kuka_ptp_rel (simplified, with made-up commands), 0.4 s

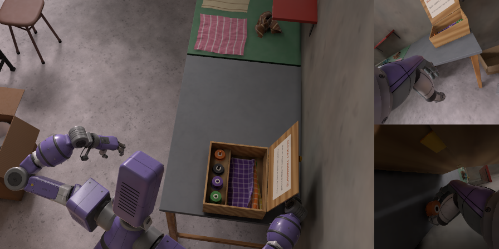R joints 122 63 -92 65 117 -46 -79, 665 -427 813, 39 -23 -89, 51 86 0, 41, tips 15 18 124, 24 75 125, 6 75 125, -10 42 56. L joints 120 115 -59 140 118 -68 -10, 317 302 950, 0 -1 -100, -79 61 0, 49, tips 15 -14 124, 24 -79 126, 6 -79 125, -10 -40 66. Torso joints 268. Base. Camera -103 -427 2583, 39 29 -87, 59 -81 -1

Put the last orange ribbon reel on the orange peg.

R: PTP_REL {A1 0.08, A2 8.29, A3 1.10, A4 8.84, A5 -1.55, A6 -0.66, A7 1.32}
R: GRIP(26.8)
L: GRIP(49.6)
